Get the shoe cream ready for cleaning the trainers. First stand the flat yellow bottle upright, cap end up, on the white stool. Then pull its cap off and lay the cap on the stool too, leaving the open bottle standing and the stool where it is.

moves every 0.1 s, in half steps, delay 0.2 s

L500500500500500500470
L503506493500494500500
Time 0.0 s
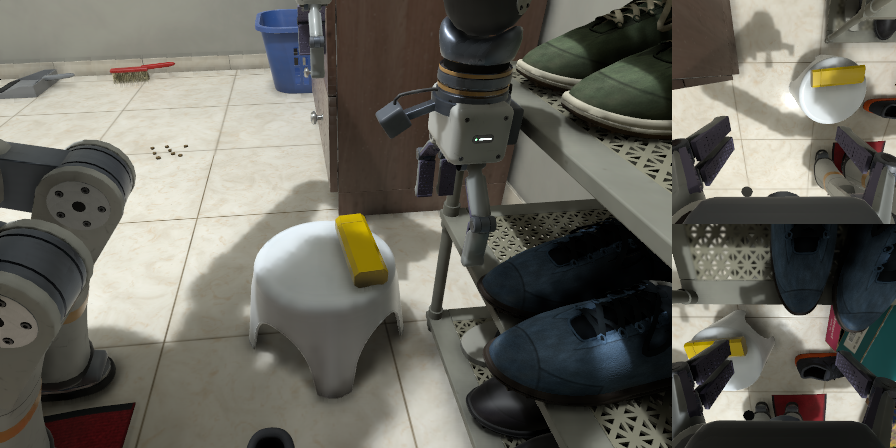C534 R528572352500600500510500401120e489475314 L489551435500600500510500401120e435476472

L507516485500486503500
L511528475499476506500
L516536467499468506500
L519540462498462504500
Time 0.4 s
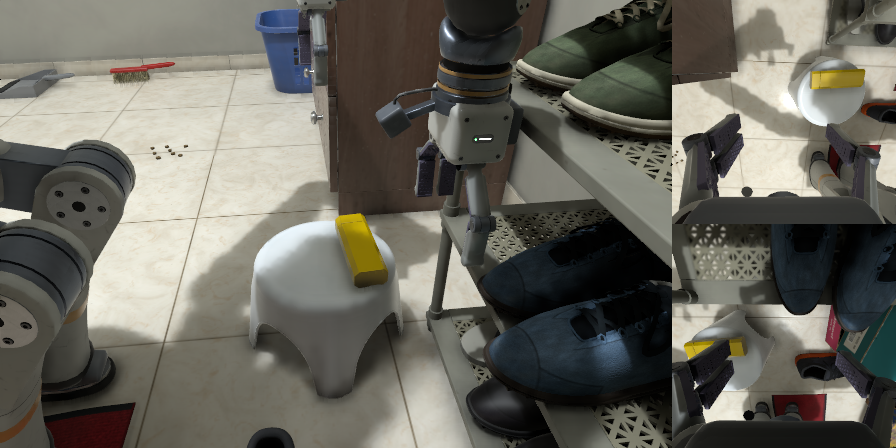C534 R528572352500600500510500401120e489475314 L490554432498600500519500402090e439476470

L518540460498462504500
L518540460498462504500
L518538463496462505500
L518540463496462505500
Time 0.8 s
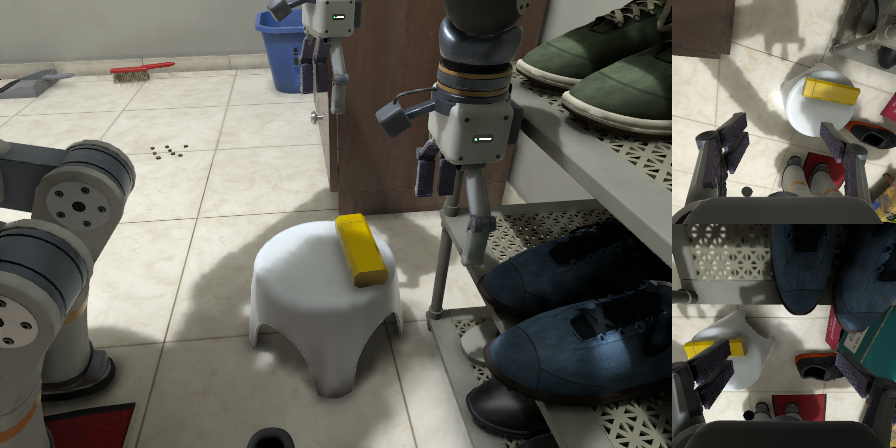C534 R528572352500600500510500401120e489475314 L494563424494600498544501410090e449479465

L518540463495462503500
L516538464497462502500
L516536467497462502500
L516536467495462503500
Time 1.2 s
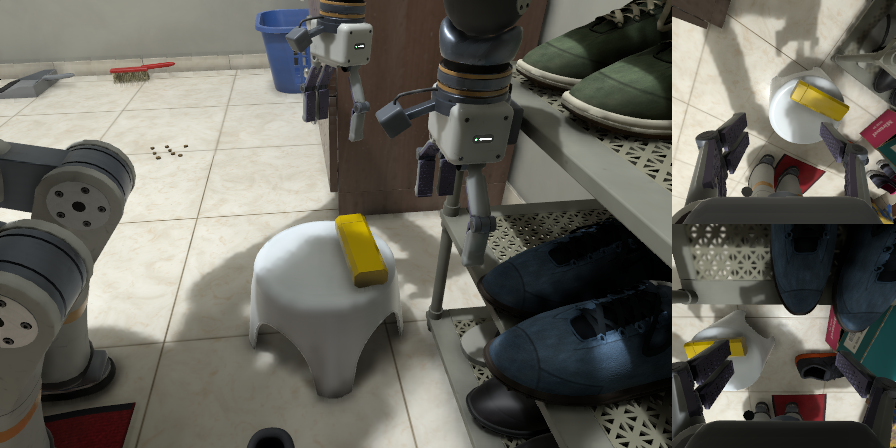C534 R528572352500600500510500401120e489475314 L497571417492599494567501426090e456483459

L516538467494462502500
L515536470494462502500
L514534471494462502500
L512534472494462502500
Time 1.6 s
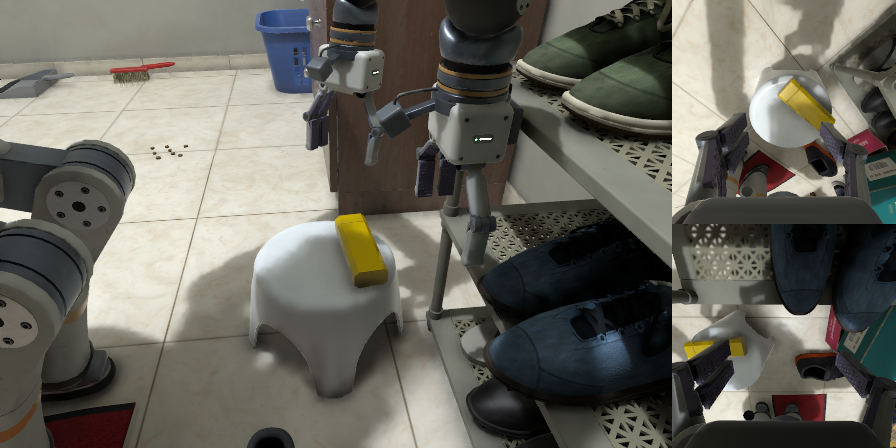C534 R528572352500600500510500401120e489475314 L500578410492599488585501447090e460488454

L512534472496462501500
L513532476496462501500
L511530477493462500500
L509530481493462500500
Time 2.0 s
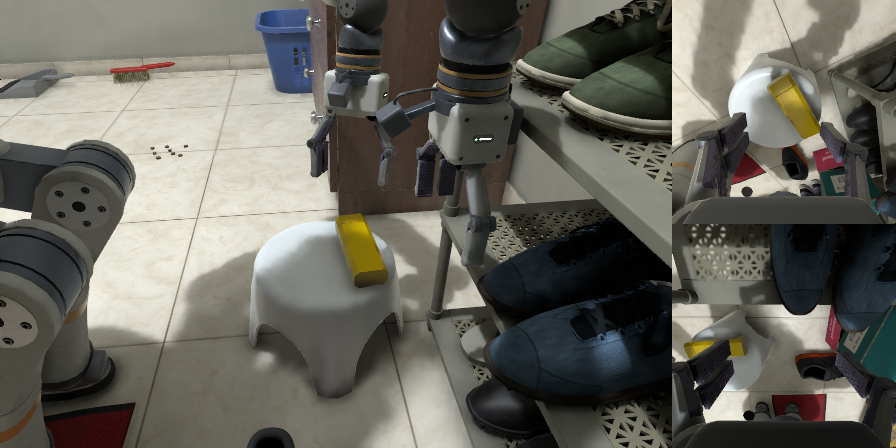C534 R528572352500600500510500401120e489475314 L503585404494598483596501471090e463493451

L509528481494462499500
L507528483494462499500
L505526487494462499500
L503524490494466499500
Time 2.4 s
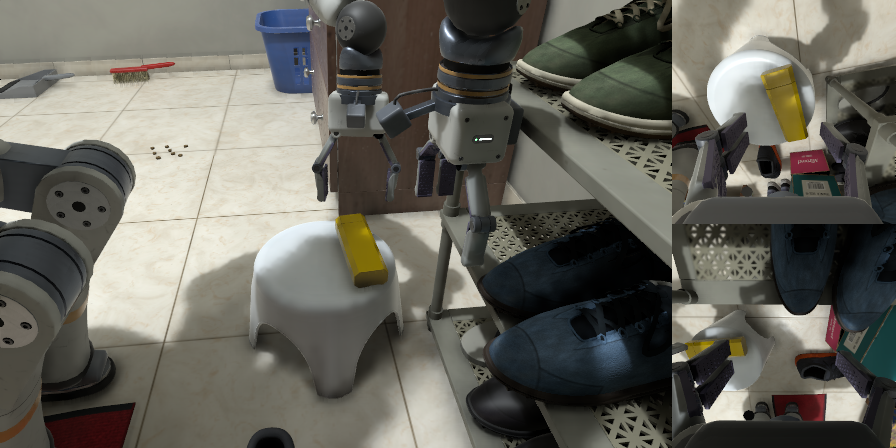C534 R528572352500600500510500401120e489475314 L505591401498598478600500495090e463496450

L503518493494472499500
L502512496496482498500
hold
hold
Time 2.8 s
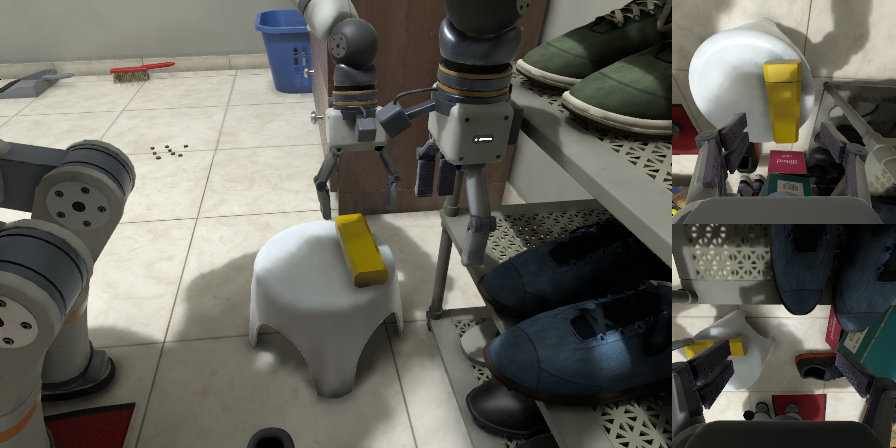C534 R528572352500600500510500401120e489475314 L505595399504597475598501517090e463499449

L500502500
L501524494
L501546487
L501558484
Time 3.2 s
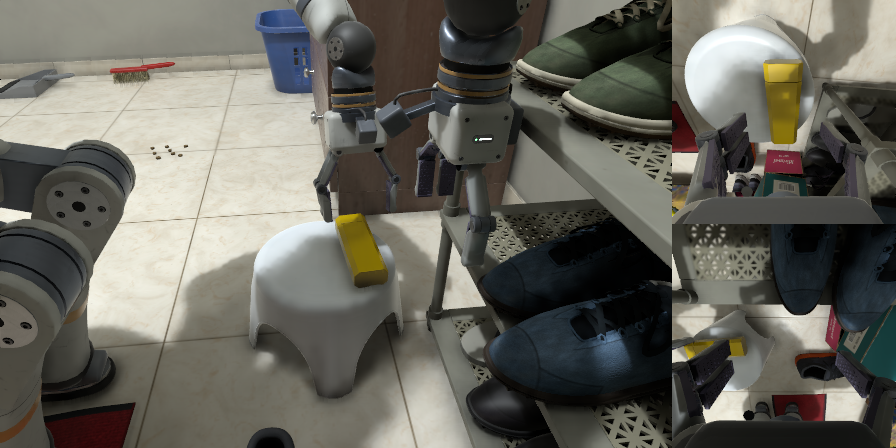C534 R528572352500600500510500401120e489475314 L505596399505597474598500519090e462499449

L502554486500500500490
L502544489
L501530492502500499460
L499518496502498499460
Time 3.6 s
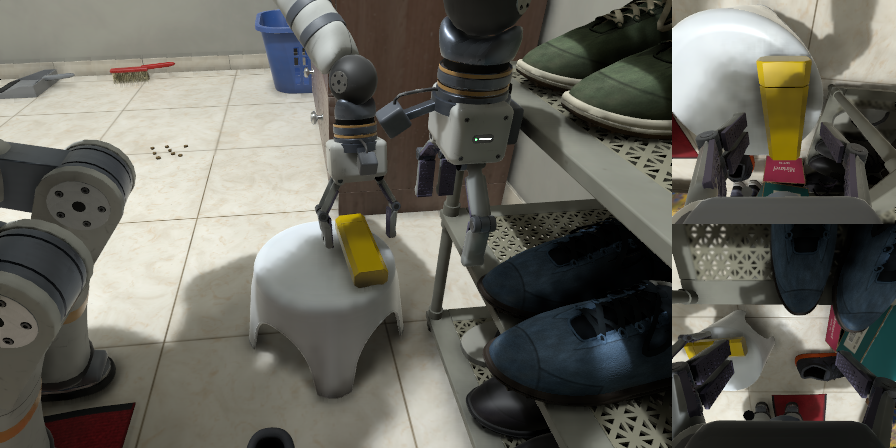C534 R528572352500600500510500401120e489475314 L506608396504597474598501519090e464508443

L500508497500498500460
L500502500500500500475
hold
hold
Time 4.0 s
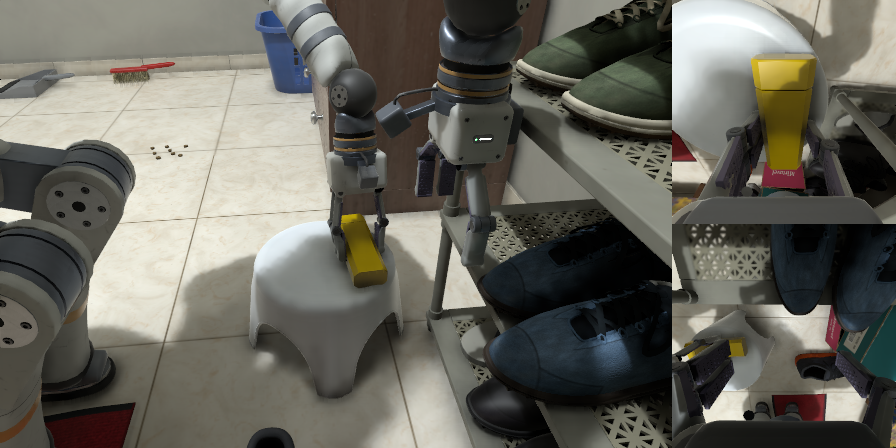C534 R528572352500600500510500401120e489475314 L506610395505597475598500520051e464509441

hold
L500500500500500500490
hold
hold
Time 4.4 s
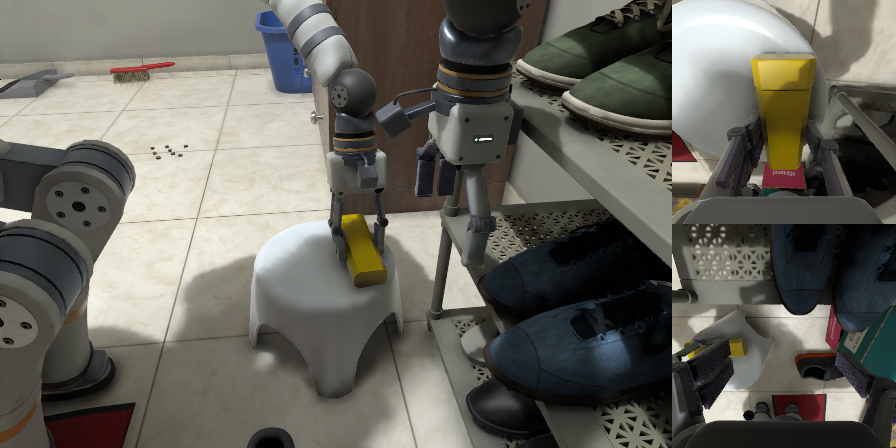C534 R528572352500600500510500401120e489475314 L506610395505597475598500519050e464509441

L500490500500506493500
L500478500501512487500
L498468501502518479500
L496464501504524475500
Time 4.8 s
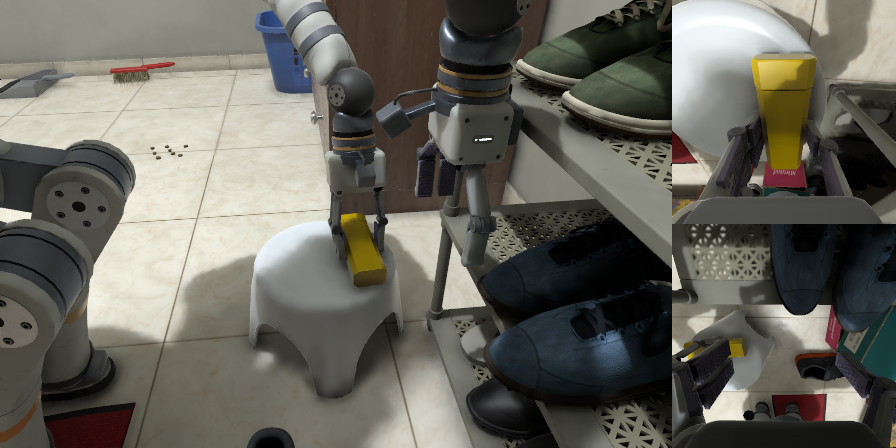C534 R528572352500600500510500401120e489475314 L506608395508596475599496515050e464507443

L491466501506528471500e484476533
L490472503508528473500
L490478503509526471500
L490480503509526471500
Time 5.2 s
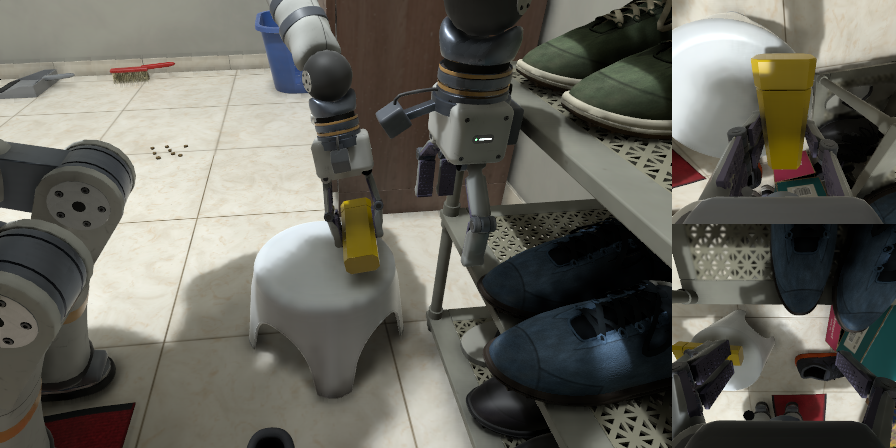C534 R528572352500600500510500401120e489475314 L505602395521595476598479500050e462503448

L490482503511526470500
L489484505514526471500
L489484505515526470500
R498498504500498500460 L488484504515526472500
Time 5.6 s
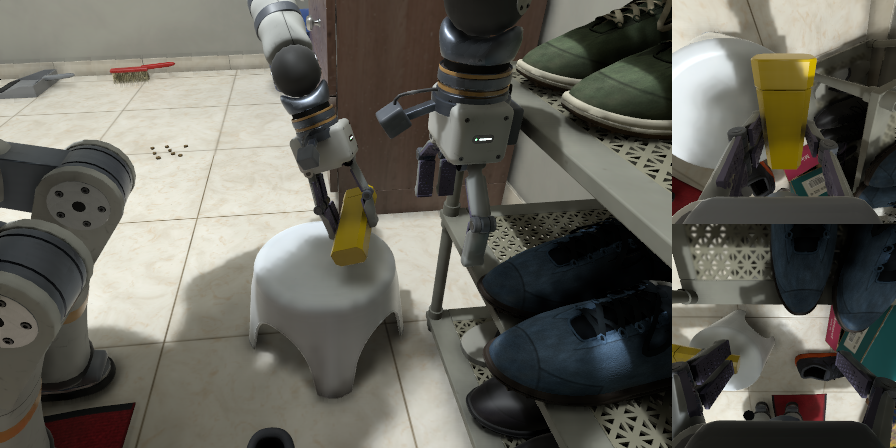C534 R528572352500600500510500401120e489475314 L502598396537590479588458477050e456503455

R482492520500490497460 L486484505516526471500
R462486539500482497460 L487484506516524471500
R444478559501472494460 L487484506519522472500
R435472571501464494463 L486486505519522472500
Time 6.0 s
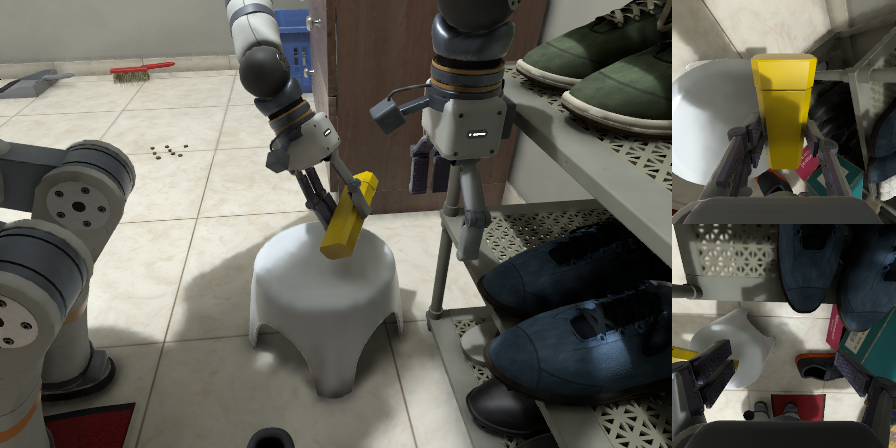C534 R525570356501600500516500401103e488472316 L499595397551584481572446457050e450506458

R434468573503460493500e482466530 L485488506522522472500
R439470573504458495500e488482518 L486488508522522472500e477518509
R445472568504458495500e494492509 L487490506523520474500
R447476564504460495500e497502507 L486492508523518474500
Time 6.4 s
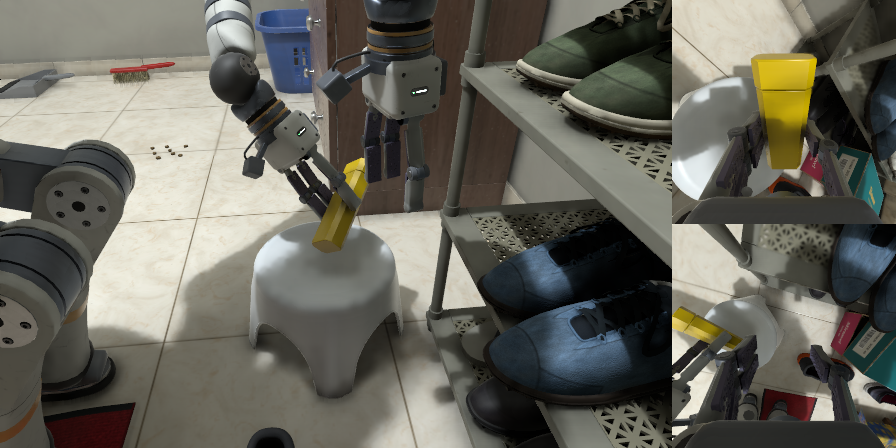C534 R513565368506600502539500408066e484466322 L497593398563576483555441441050e447507460

R455474561505460494500e502510503 L487492506525518473500
R460476558507460495500e504516499 L486494505526518474500
R465482554505460497500e504520502 L489500505529516475500
R470482551507462495500e499510508 L490498507529514475500
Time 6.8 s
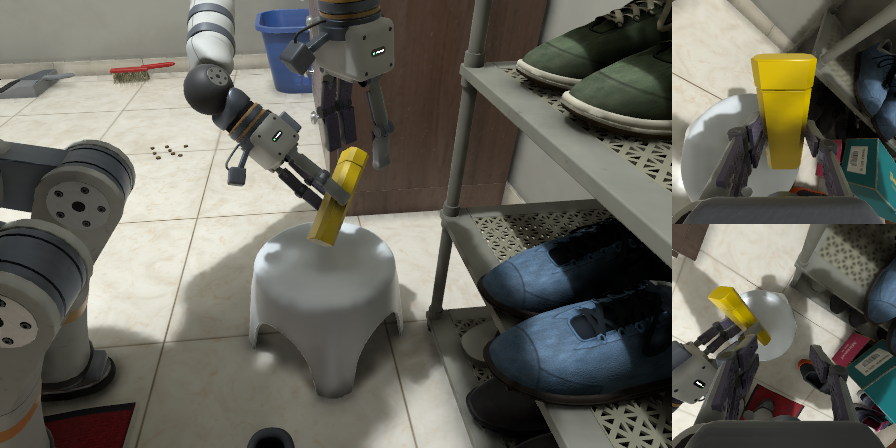C534 R502560383509599507566500425066e484466323 L494591400575565486533445423050e444512460

R471488545507460495500e498510514 L487502506529514475500
R476488542507460495500e494500512 L491500504529514475500
R478492538506460498500e497508510 L491504504531512475500
R483496534506460498500 L492506506531510475500
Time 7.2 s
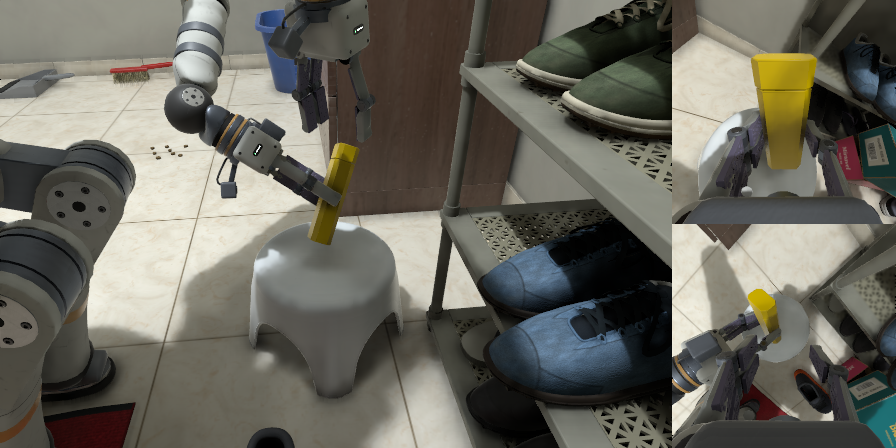C534 R496556392509599514584500446066e483467326 L492591401584553490516458411050e443517458

R488500531508460497500 L493506505531510475500
R490506527508460497500 L492510503533508477500
R492510523509460499500 L495510503534506479500
R493514517509462499500 L495510503532506480500
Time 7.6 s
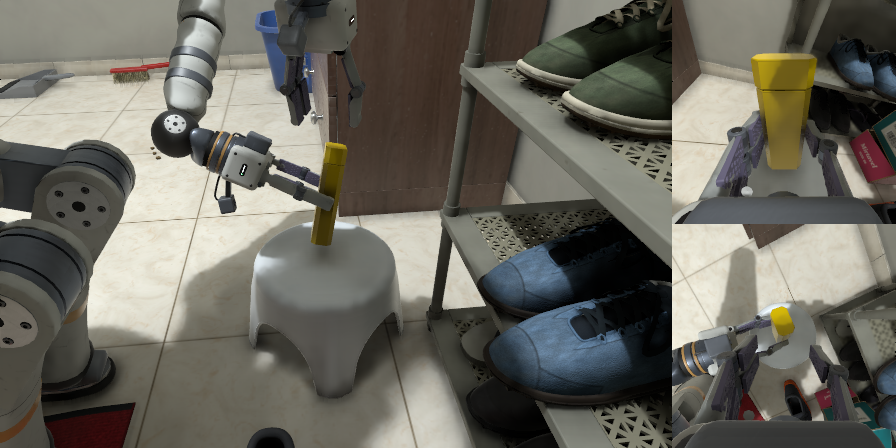C534 R493556399506598520596500472066e483470327 L490592402592539494503478403050e444523453

R496514512507468500500 L500508503527504483500
R499514508504474499500 L500506500521502485500
R501508504503484500500 L500504500513502491500
hold
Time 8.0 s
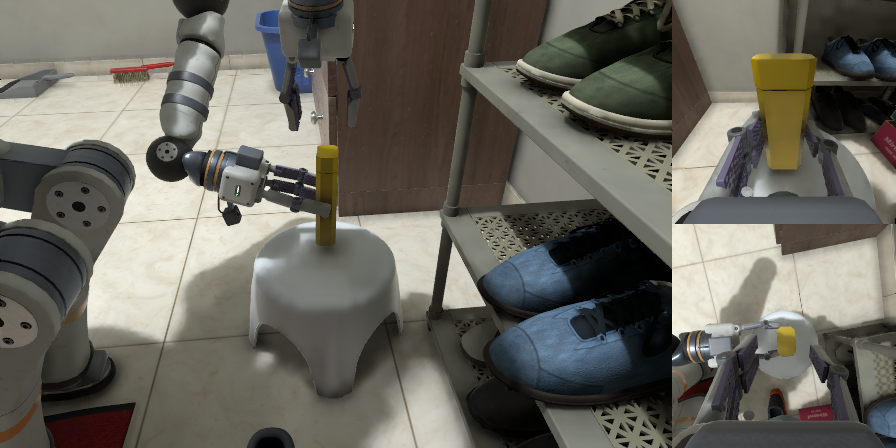C534 R492559402501597525600500494066e484474326 L490594402596528498499496400050e444527449

hold
hold
L500510500
L500522500
L497526500
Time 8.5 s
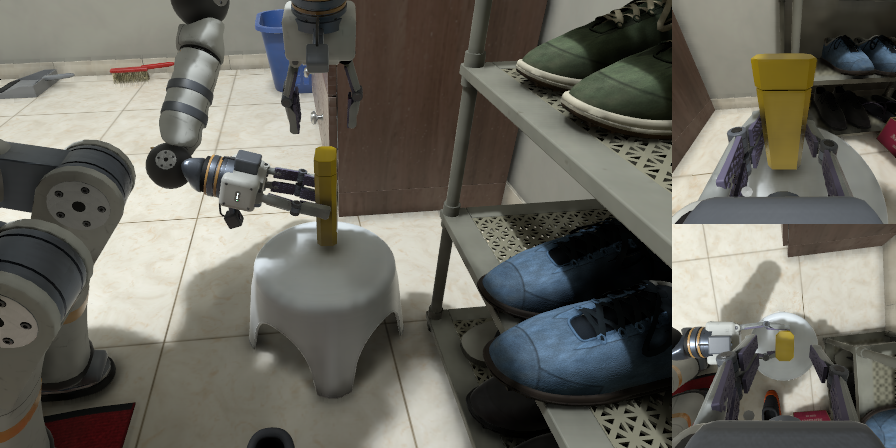C534 R493559402500597526600500498066e484476326 L490594403597526498498500400050e444529447

L498520501
L500512500
L500510500501500502520
hold
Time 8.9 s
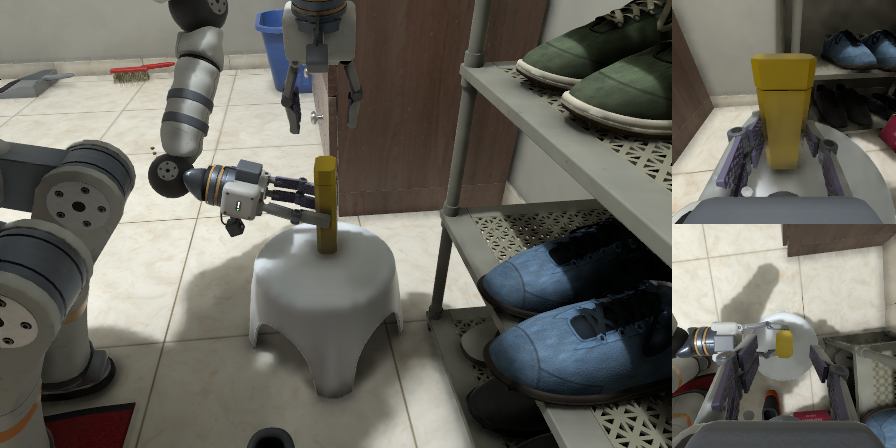C534 R493559402500597526600500498066e484476326 L490599403597526498498500400050e444531444

hold
R500502500
hold
hold
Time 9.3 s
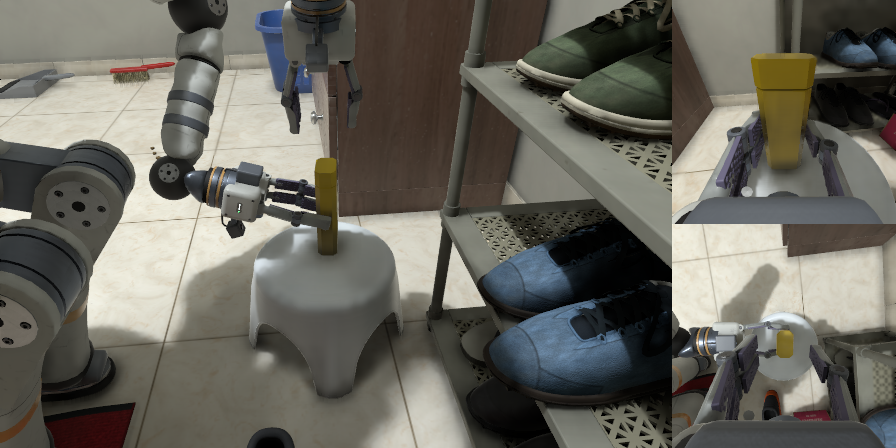C534 R493559402500597526600500498066e484476326 L490600403597526498498500400063e444532444

hold
hold
R500522493 L513514501499500513500
R502544489e504528495 L524526500500500524470
R503560490e502538499 L520522501499500520500
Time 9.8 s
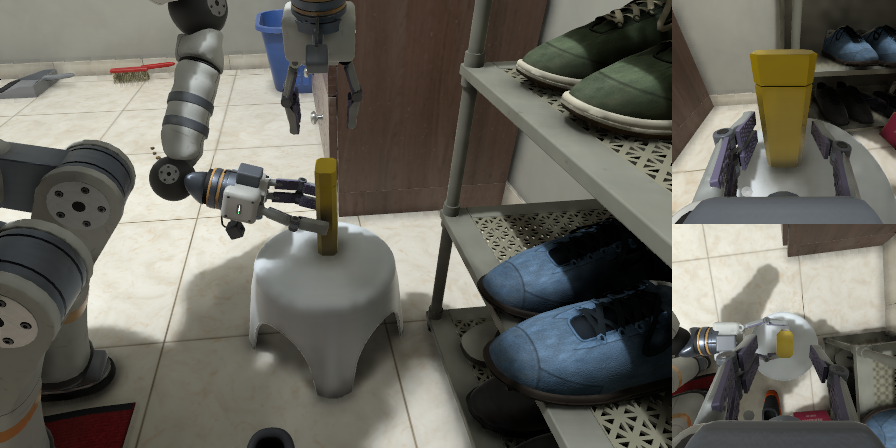C534 R493561401500597526600500498066e484477326 L491601403596529498498500400070e444531444

R502560499e497542507
R501554504e494540512
R500546507499500498486
R500536507
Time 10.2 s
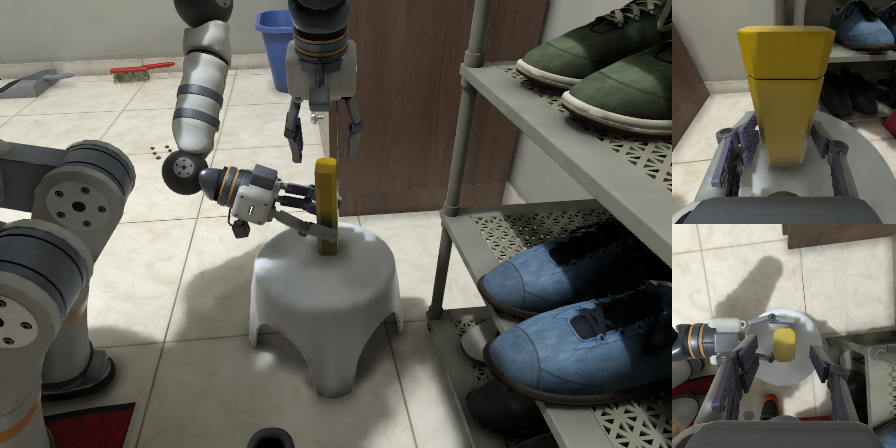C534 R493573401500597526600501498066e484485327 L493604403593537498498500400051e446529445

R500526507
R501514504
hold
hold
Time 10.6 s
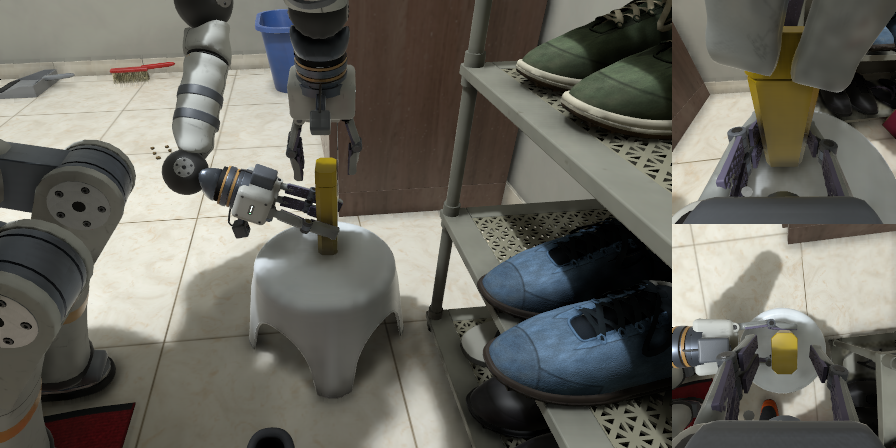C534 R493578402500597525600500498057e482489330 L493604403593537498498500400049e446529445

R500500500502500499467
hold
hold
hold
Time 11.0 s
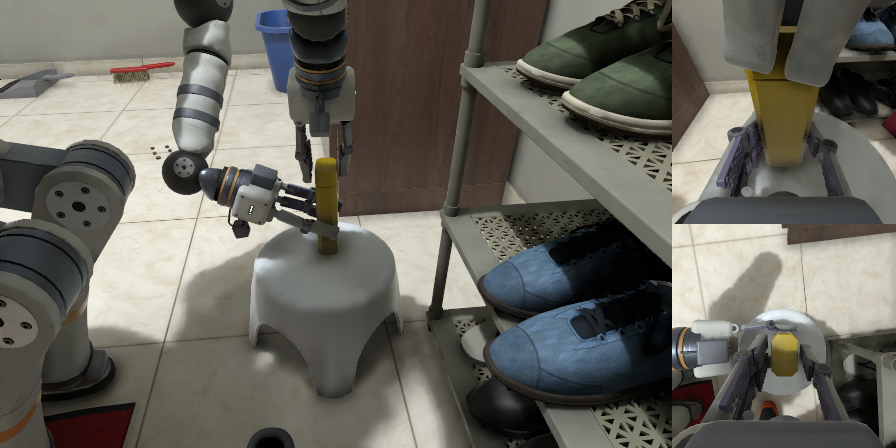C534 R493579402501597526600500498032e482489330 L493604403593537498498500400049e446529445

L502500499501500502500
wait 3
R500494500 L500504500
R500488500 L500508500
R500480500 L500510500
R499476498 L498510501
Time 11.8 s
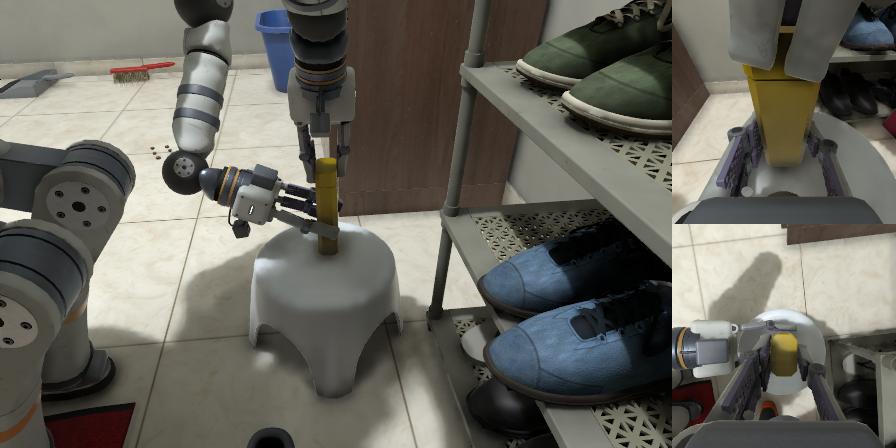C534 R493578402501597526600499498031e483489329 L493604402593537498498500400049e446529445

R500476500 L498508501
R501472502 L498506501
R500472500 L498502501
R502476499 L498500501
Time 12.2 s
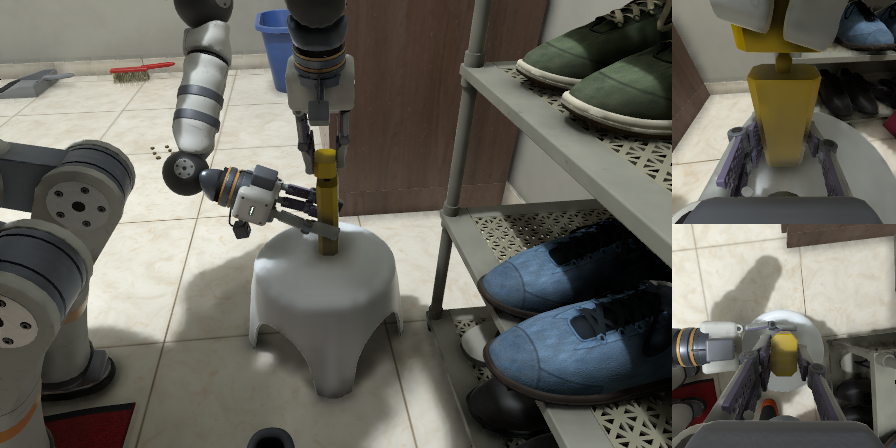C534 R493573402501596526600499498031e483485328 L493604402593537498498500400049e446529445

R500484500
hold
hold
hold
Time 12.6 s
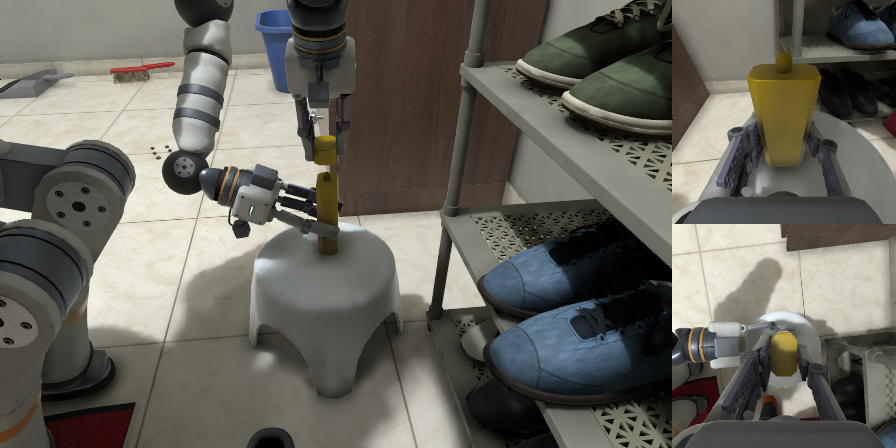C534 R493569402501597526600500498031e484482328 L493604403593538498498500400049e446529445

R500498473
R500500444e521482451
R499512415
R498532408
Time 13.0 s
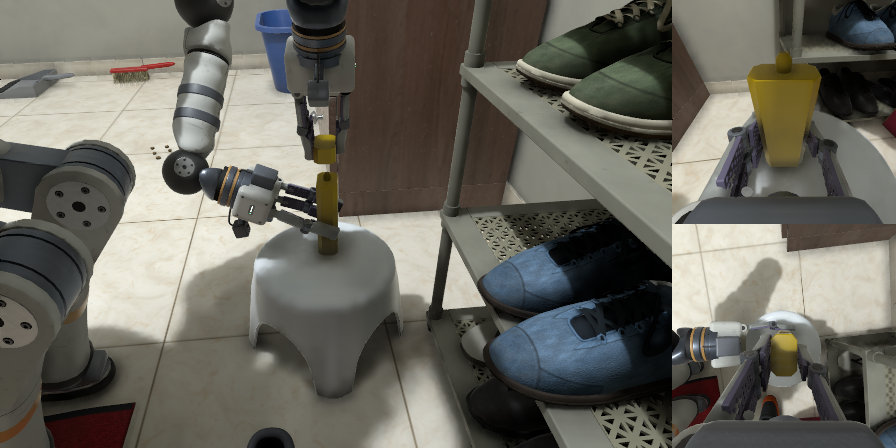C534 R493569401501597526600499498031e484481327 L493604403593538498498500400049e446529445

R499564422
R499592450
R498608477e497580507
R498610494
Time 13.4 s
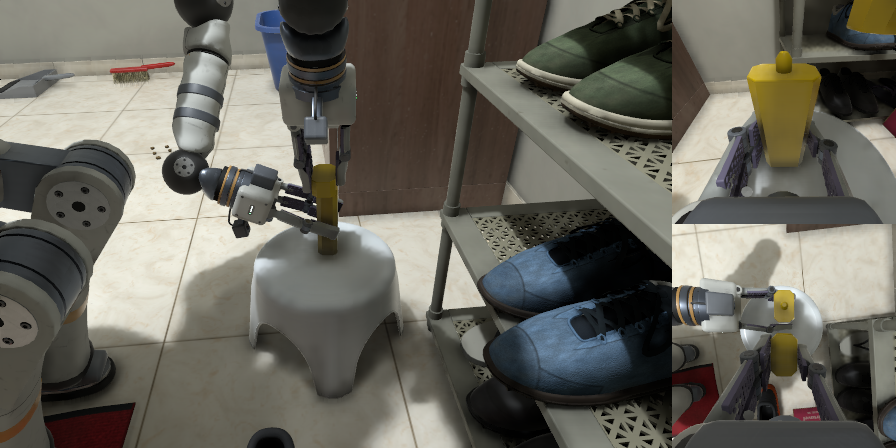C534 R493578383501596526600500498031e489482315 L493604403593538498498500400049e446529445

R500602503
R501588504
R501570504
R501554502
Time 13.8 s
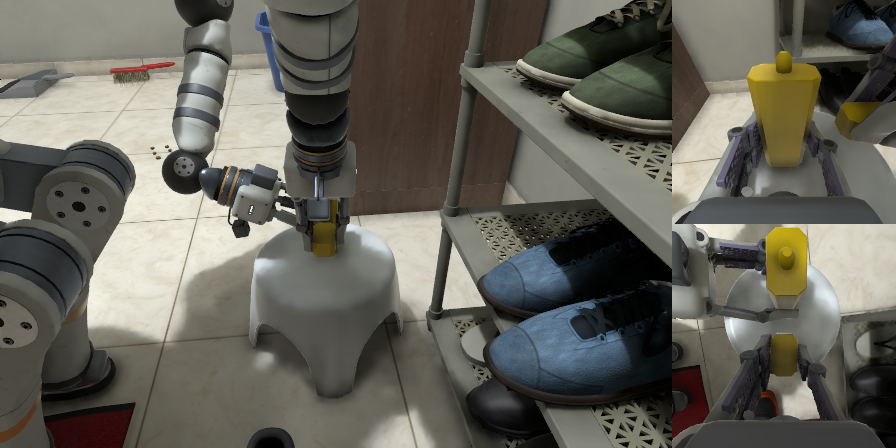C534 R492599382500597526600500499031e486499318 L493604403593538498498500400049e446529445

R501540502
R501530502500500500525 L500500500500500500525
R501516502
hold
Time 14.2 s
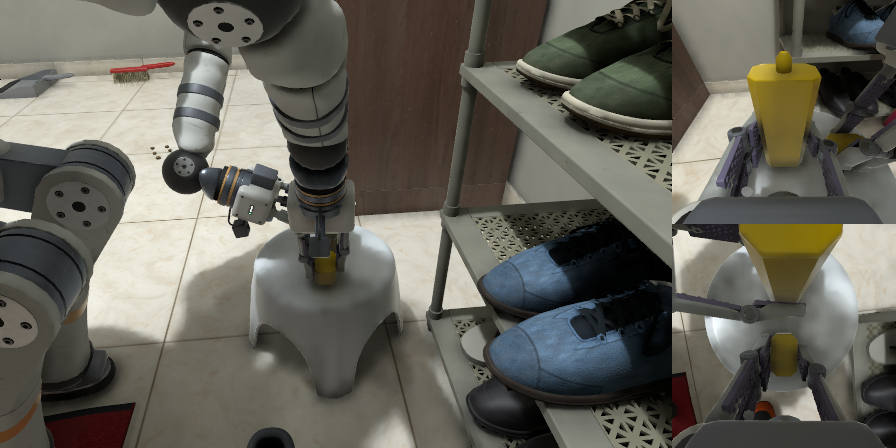C534 R492610382500597526600500498031e482507320 L493604403593538498498500400049e446529445

hold
hold
hold
hold
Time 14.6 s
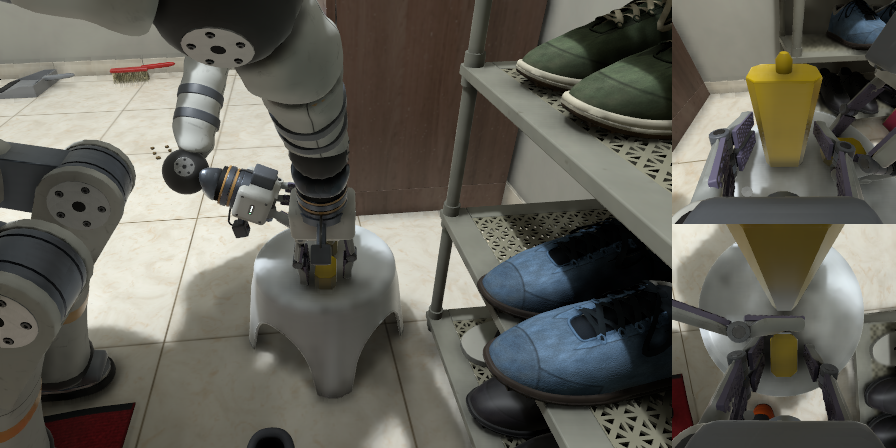C534 R493611382500597526600500498056e482508320 L493604403593538498498500400074e446529445

hold
hold
R499474491 L476490500
R499446481e527448476 L450478501e478500521
R502424469 L428466502
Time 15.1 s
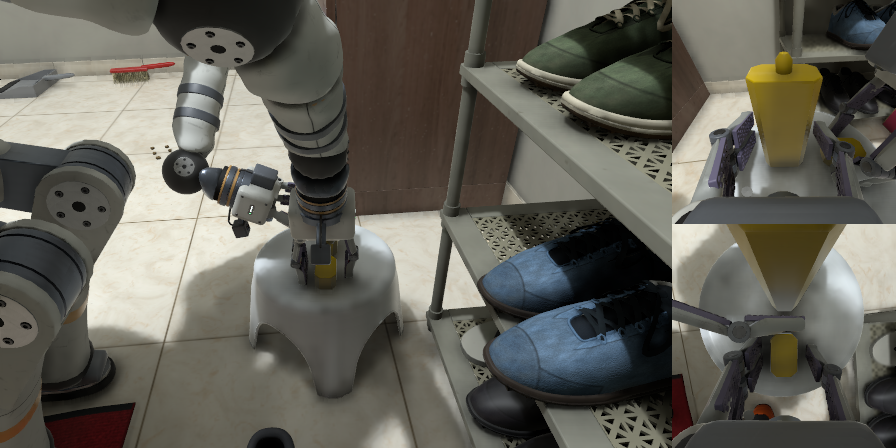C534 R492610381500597526600500498056e483506320 L492603403593538498498500400074e446529446

R501418460 L421460502
R501414453 L418454502
R499416450e519420447 L421450502
R498426452e513432446 L428452502
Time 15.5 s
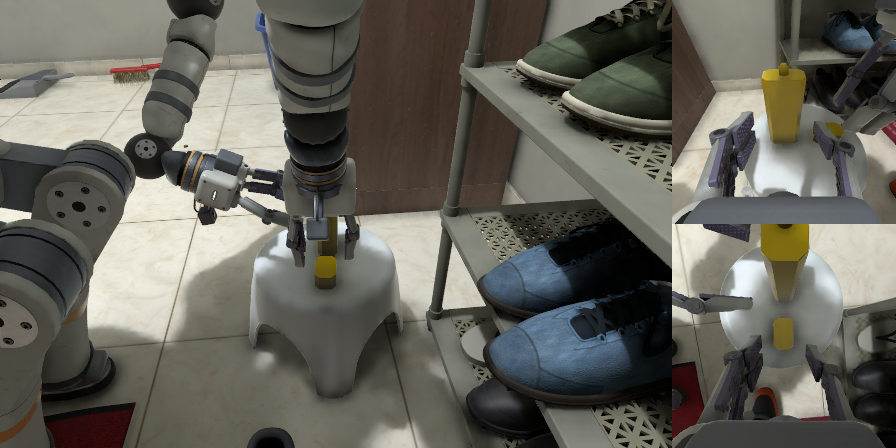C534 R492593374501596526600499498056e489490312 L476595403592539498498500400074e440528451

R498440460e508448455 L442460502
R499466474 L467476501
hold
L497498500
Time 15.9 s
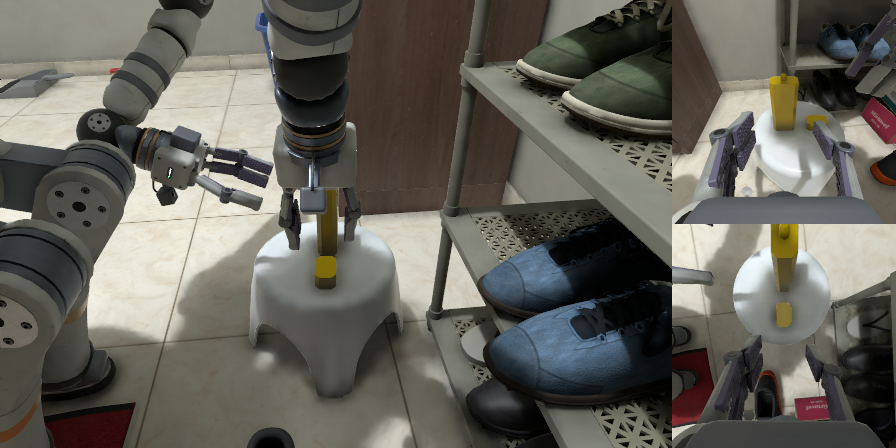C534 R492582367501596526600499498056e491480304 L465588403592539498498500400074e437527454

hold
hold
hold
hold
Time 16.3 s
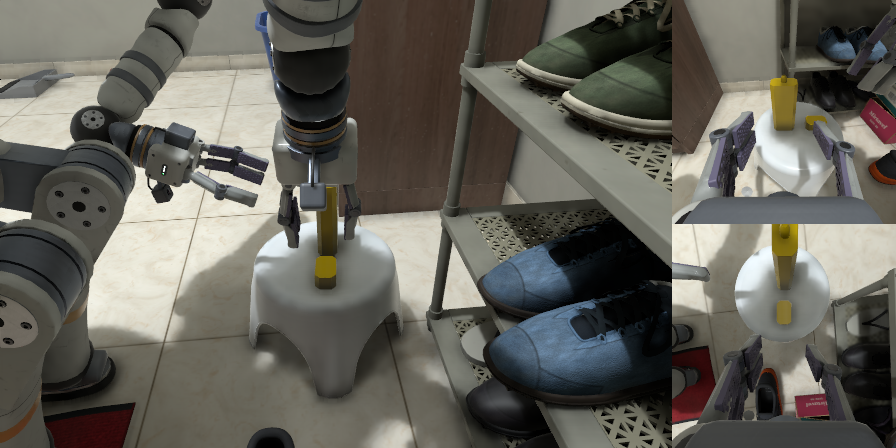C534 R492581366500597526600500498056e491478303 L464587403593538498498500400074e436527454

hold
hold
hold
hold
